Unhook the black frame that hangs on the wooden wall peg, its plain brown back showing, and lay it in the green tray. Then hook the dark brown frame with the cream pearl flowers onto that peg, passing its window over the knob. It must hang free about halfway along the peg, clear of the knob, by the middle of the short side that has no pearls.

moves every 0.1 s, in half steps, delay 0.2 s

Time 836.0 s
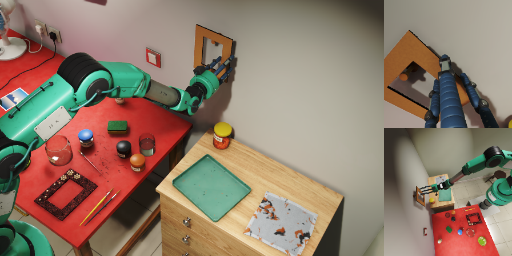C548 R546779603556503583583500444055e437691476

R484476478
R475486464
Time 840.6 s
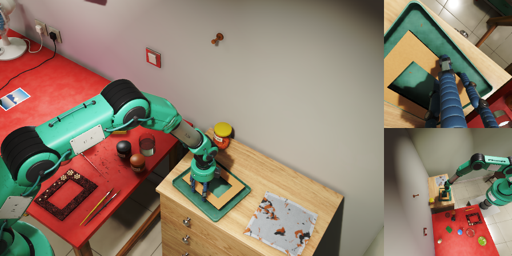C548 R524889521500600501428501430055e461713475

R498506498
R497514497
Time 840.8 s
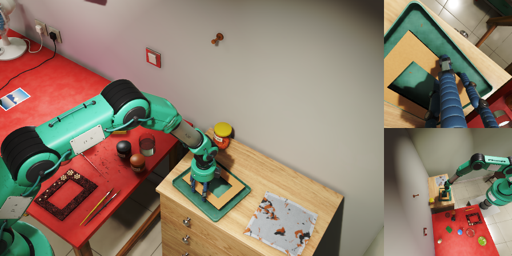C548 R524889521500600501428501430055e461713475

R498522498500502500500
R498520500
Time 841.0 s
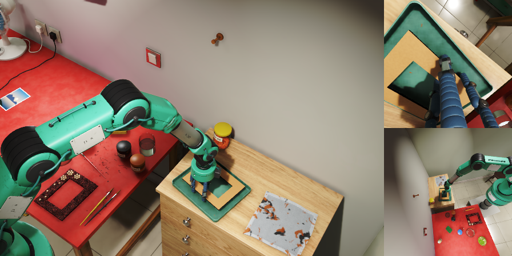C548 R524889521500600501428501430055e461714475

R500518500
R500514500
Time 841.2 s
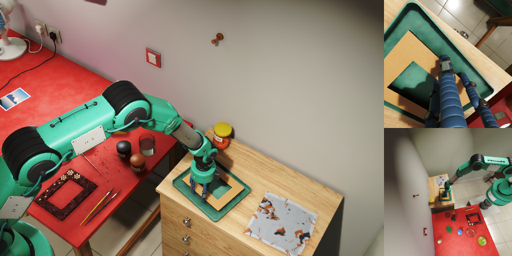C548 R524892521500600501427500431055e462716476

Re507504504
R500502500
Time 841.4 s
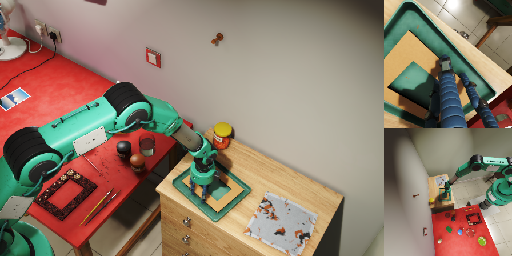C548 R524894521500600501427500431055e462718476

hold
hold
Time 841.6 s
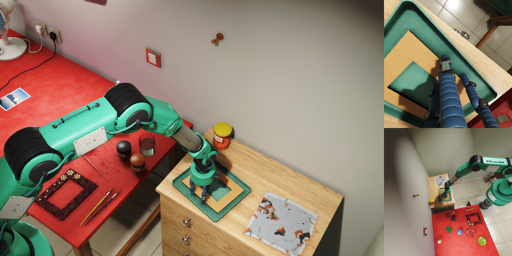C548 R524894521500600501427501431055e462717476

R498502500502500502521
hold
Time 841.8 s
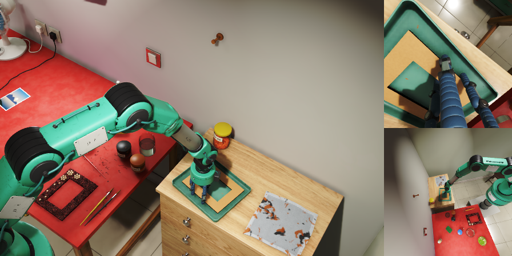C548 R524895521500600501427501431055e462717476

hold
R498502498500500500500
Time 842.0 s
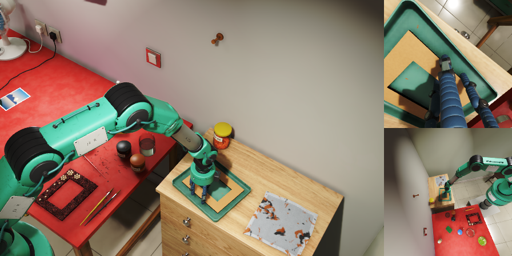C548 R524894521499600501428501431055e463718476

hold
hold
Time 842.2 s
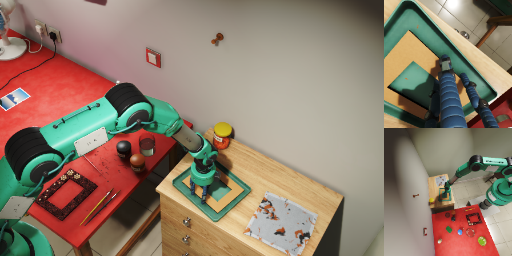C548 R524895521500600501428501431067e463718476

hold
hold
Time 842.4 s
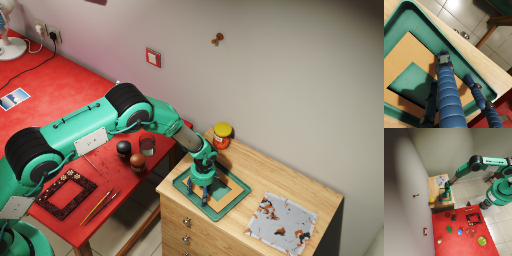C548 R524895521500600501428501431077e463718476

R500488500
R500476500
R500452500
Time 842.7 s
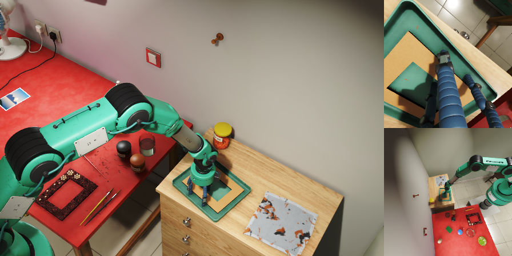C548 R524895521499600501428501431076e462717476

R500434502
R498420502
